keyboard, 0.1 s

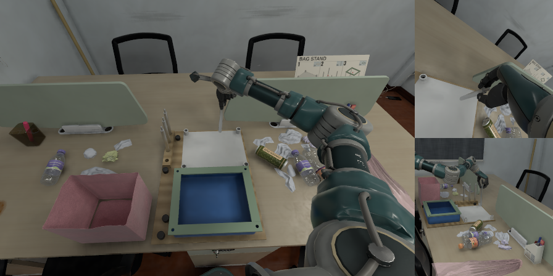R 61 465 587, 1 100 1, 19 -1 98, 10, tips 15 33 124, 24 58 125, 7 58 125, -10 41 62, -21 40 56. Base. Head -24 49. Camera 1469, 0 76 65, 100 0 0

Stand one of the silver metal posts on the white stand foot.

> d10 r1 w5 e4 x10
